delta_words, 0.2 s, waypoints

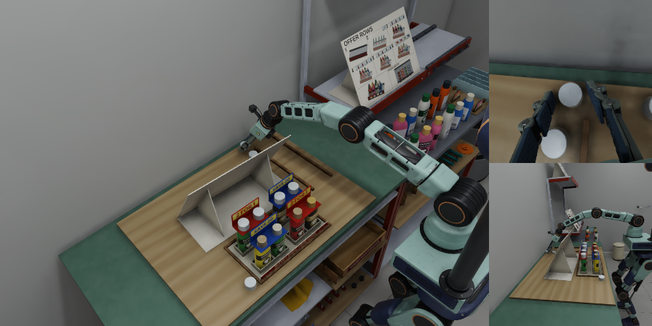R -63 1198 1337, -50 82 27, 48 0 88, 53. Base. Camera 1239, -4 70 71, 100 6 0

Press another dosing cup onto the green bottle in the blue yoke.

R left 1 down 1 tipaway 0 B500500500
